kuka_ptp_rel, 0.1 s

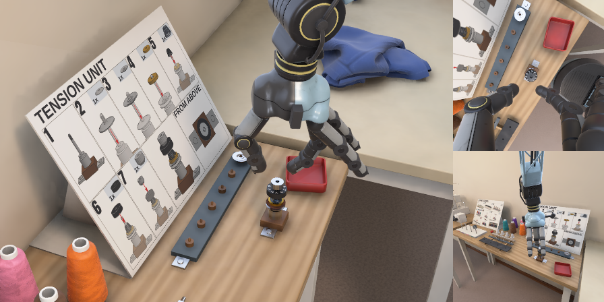R joints 31 29 32 123 141 -32 16, 613 -62 144, 8 -9 -99, -96 -27 -6, 32, tips 0 -31 176, 30 125 157, 0 24 178, -30 125 157. Torso joints 480. Camera 532 808 778, 15 -80 -58, -98 -20 2

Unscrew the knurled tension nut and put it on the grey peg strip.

PTP_REL {A1 1.65, A2 1.01, A3 0.94, A4 -0.91, A5 1.87, A6 -0.99, A7 -1.54}
GRIP(27.3)
SET_middle({middle_x 0.0, middle_y -2.0, middle_z -0.6})
